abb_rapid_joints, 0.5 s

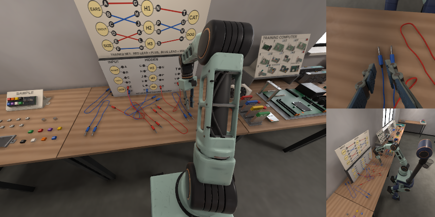R joints 12 36 7 88 -14 77 157, 475 -112 80, -35 -14 -93, -39 92 1, 26. Torso joints 236. Base. Head -7 47. Camera -1 125 592, 67 -9 -73, -13 -99 0
MoveAbsJ [12.5,35.6,6.9,88.2,-14.5,76.6,156.8], vmax, fine, tool0;
g_MoveTo 25.7;
Set_torso [236.5];
Set_base [0.0,0.0,0.0];
Set_head [-7.3,47.3];

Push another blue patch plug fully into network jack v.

MoveAbsJ [13.5,37.3,5.6,89.3,-13.0,74.3,160.0], vmax, fine, tool0;
Set_base [0.2,0.0,0.0];
Set_head [-7.3,47.2];
